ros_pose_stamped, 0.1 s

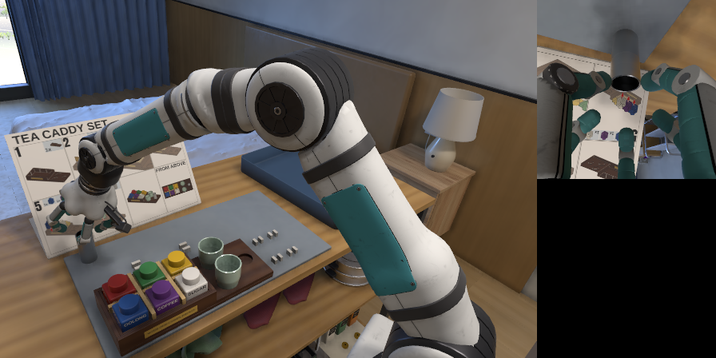R 778 77 120, 50 5 -87, 63 66 41, 58, tips 0 -37 147, 35 -11 147, 22 30 147, -22 30 147, -35 -11 147. Camera 89 378 651, 48 -72 -51, -80 -59 8
pose: {position: {x: 0.7780, y: 0.0767, z: 0.1202}, orientation: {x: 0.392, y: 0.883, z: 0.130, w: 0.224}}
gripper: {position: 0.0581}
thumb: {thumb_x: 0.0000, thumb_y: -0.0371, thumb_z: 0.1470}
index: {index_x: 0.0347, index_y: -0.0115, index_z: 0.1467}
middle: {middle_x: 0.0217, middle_y: 0.0299, middle_z: 0.1465}
ring: {ring_x: -0.0218, ring_y: 0.0299, ring_z: 0.1465}
little: {little_x: -0.0355, little_y: -0.0113, little_z: 0.1467}

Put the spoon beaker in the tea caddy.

pose: {position: {x: 0.7780, y: 0.0746, z: 0.1201}, orientation: {x: 0.392, y: 0.883, z: 0.130, w: 0.224}}
gripper: {position: 0.0578}
thumb: {thumb_x: 0.0000, thumb_y: -0.0376, thumb_z: 0.1464}
index: {index_x: 0.0350, index_y: -0.0117, index_z: 0.1468}
middle: {middle_x: 0.0221, middle_y: 0.0302, middle_z: 0.1472}
ring: {ring_x: -0.0217, ring_y: 0.0300, ring_z: 0.1473}
little: {little_x: -0.0356, little_y: -0.0115, little_z: 0.1460}
